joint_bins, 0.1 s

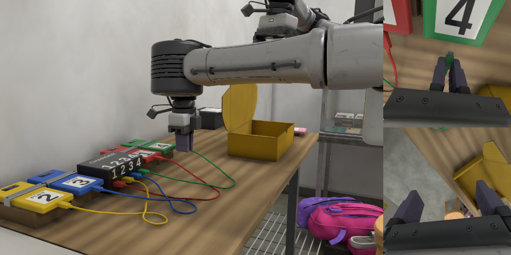R joints 106 51 -74 137 112 -90 28, 329 -158 314, 11 20 -97, 88 -48 0, 94. L joints 86 1 -101 71 90 -79 68, 553 -74 53, 0 0 -100, -2 -100 0, 11. Torso joints 285. Base. Camera 83 812 330, 44 -87 -21, -89 -45 -1

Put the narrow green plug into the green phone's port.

128 128 128 128 128 128 128 255 127 127 128 126 128 128 127 0 128 128 128 128
